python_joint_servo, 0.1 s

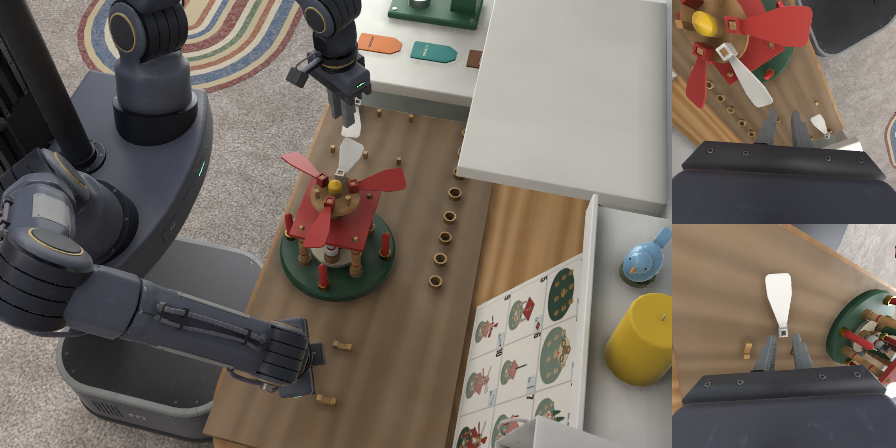R joints 37 44 25 95 -20 47 -24, 473 -261 69, -1 39 -92, -34 86 37, 22. L joints -23 24 -8 105 -21 55 82, 439 136 225, 6 0 -100, -81 58 -5, 20. Torso joints 452. Base. Camera 672 -711 1106, -17 56 -81, 97 25 -3
right.servo_j([0.642, 0.776, 0.431, 1.657, -0.347, 0.817, -0.427])
right.gripper.move(0.022)
left.servo_j([-0.400, 0.419, -0.137, 1.830, -0.359, 0.964, 1.427])
left.gripper.move(0.020)
torso.move(0.452)
base.move(0.000, 0.000, 0.000)

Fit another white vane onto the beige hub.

right.servo_j([0.644, 0.783, 0.428, 1.658, -0.352, 0.806, -0.432])
left.servo_j([-0.249, 0.325, -0.121, 1.925, -0.412, 0.895, 1.027])
